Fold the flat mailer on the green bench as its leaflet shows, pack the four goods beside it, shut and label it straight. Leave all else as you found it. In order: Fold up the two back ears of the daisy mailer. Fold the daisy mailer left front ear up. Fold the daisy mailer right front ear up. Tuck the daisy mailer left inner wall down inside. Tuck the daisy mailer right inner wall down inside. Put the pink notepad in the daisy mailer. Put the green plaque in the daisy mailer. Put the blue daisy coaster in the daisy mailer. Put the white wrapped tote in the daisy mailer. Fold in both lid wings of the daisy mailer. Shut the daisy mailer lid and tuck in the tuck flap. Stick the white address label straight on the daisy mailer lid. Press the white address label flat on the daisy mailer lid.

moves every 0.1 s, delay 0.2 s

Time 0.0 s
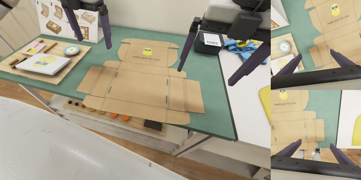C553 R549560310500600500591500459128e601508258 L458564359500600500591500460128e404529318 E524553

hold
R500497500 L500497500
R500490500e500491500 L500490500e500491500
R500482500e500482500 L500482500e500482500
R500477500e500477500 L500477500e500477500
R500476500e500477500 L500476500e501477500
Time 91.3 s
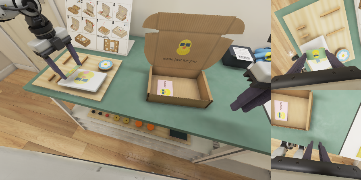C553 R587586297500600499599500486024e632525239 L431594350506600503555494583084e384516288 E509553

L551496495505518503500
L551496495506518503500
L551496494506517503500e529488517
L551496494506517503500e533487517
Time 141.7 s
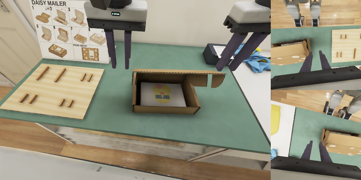C553 R573563321505600500400505504030e615507262 L486563324495600500400495503030e421485294 E509553

hold
R496506489 L503506489
R491512480 L505511480
R490511482 L508510482
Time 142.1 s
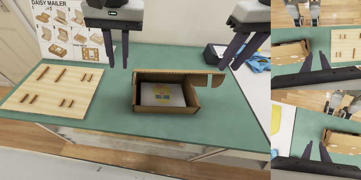C553 R573564320505600500400505504030e616507262 L486564322495600500400495503030e421485294 E509553

R490507490 L509507489
R490506494 L509507493
R492509492 L507509492
R495520483 L504519483
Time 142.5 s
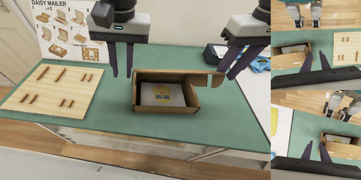C553 R569567314505600500400505504030e617508261 L490567317495600501400495503030e423484294 E509553

R498533475500500500500e511510489 L501532475
R498541474e511512489 L500540474
R498539478 L500539478
R499525487 L501525487
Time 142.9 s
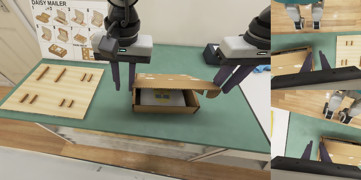C553 R567580305506600501400506504029e621512257 L490580308494600501400494503029e424486296 E509553

hold
R499501500
hold
R499504499 L501503499
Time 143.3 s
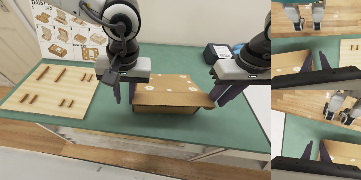C553 R567586302505600500400505504029e623515256 L490586304495600501400495503030e426487297 E509553

R500522493500500503500 L500522494500500497500
R500541487500500505500 L499541489500501495500
R501543489 L499542489e507513510
R501534494500500501500 L499533493499500499500e512510509
R500525497 L500525497
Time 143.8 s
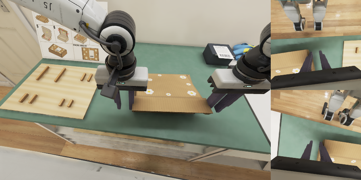C553 R567598298501600500400501504030e626521253 L490598301499600500400499504030e427492301 E509553

R500520498 L500519499
R499512499500500502500 L501511500500500497500
R498505500500500505500 L502504500500500495500
R498504500500500506500 L502503500500500495500
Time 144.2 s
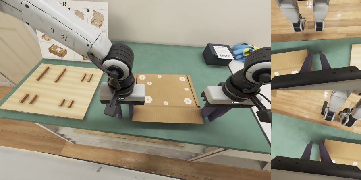C553 R567608297500600501400500504029e627525253 L490608300500600500400500504030e429495303 E509553

R499503501500500504500 L502502500500500496500
R501500500499500498500 L500499500500500501500
R503497500499500493500 L498496500500500507500
R503497500499500493500 L498496501500500507500
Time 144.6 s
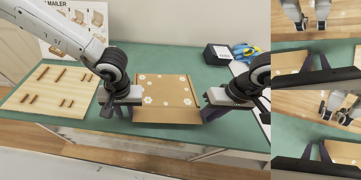C553 R567608297494600501400494504029e628526251 L490608300506600500400506504030e427496303 E509553

R502498500500500495500 L498498501500500505500
R501504500 L498504500
R500508501500500499500 L500508500
R500508501 L500507501
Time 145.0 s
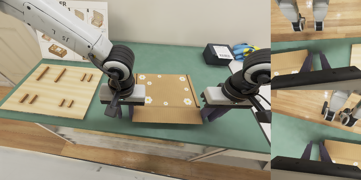C553 R568607297502600501400502503029e626525254 L489607300497600500400497504030e432495303 E509553

hold
hold
hold
L498491500500500501470
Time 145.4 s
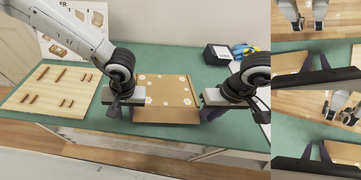C553 R568609298502600501400502503029e626526254 L490609300498600501400498504030e432496304 E509553

L498478500500500500500
L502463502499500497500
L506458504499500494500
L519466511499500491500
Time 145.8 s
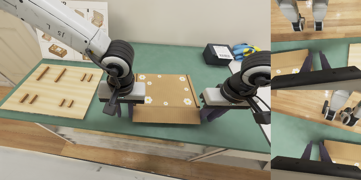C553 R568609298502600501400502503029e626525254 L490600300500600500400500504015e426492301 E509553

L532480518499500491500
L541491523499500491500
L543497523499500491500e519510510
L544500523500500491500
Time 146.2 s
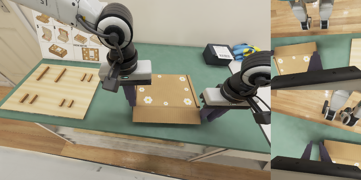C553 R568609298502600501400502503029e626525254 L502589307513599499401513504000e424493301 E509553

L544503522500499491500
L545508518500499490500
L543513513500500491500
L527521507501500494500
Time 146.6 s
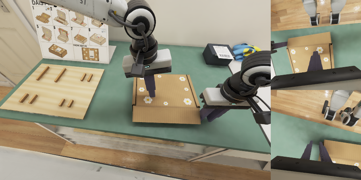C553 R568608298502600501400502503029e626525254 L521591316526597499403526503000e434499306 E509553

R501502499499500499471 L509525503
R502490499e499493500 L500518501
R501477499e499487498
R492466499499500502500
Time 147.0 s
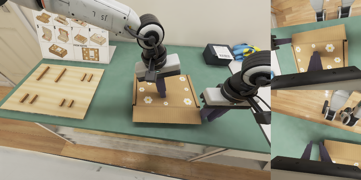C553 R568607297502600501400502503025e627525254 L528596318531595500405531504000e439503308 E509553

R479465496499500504500
R465479496499500505500
R454495497500500505500
R449503498500500506500e480495529
